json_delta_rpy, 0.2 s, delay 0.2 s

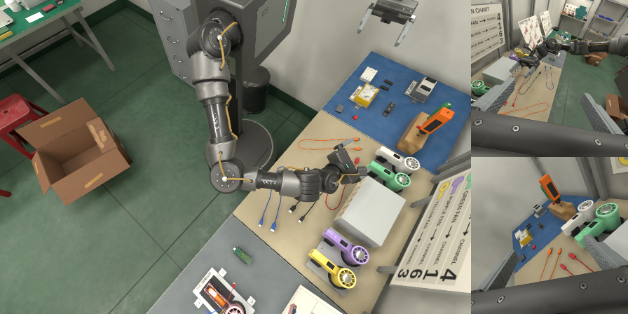R 608 -132 176, 32 91 -28, 84 -40 -37, 110. L 448 135 423, 7 -92 -39, -100 -9 3, 110. Base. Camera 476 -669 894, -28 35 -89, 81 59 -2

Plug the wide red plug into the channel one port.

{"right": {"position": {"x": 4.2, "y": 15.0, "z": -18.4}, "rotation": {"roll": -4.2, "pitch": -3.0, "yaw": 3.7}}}
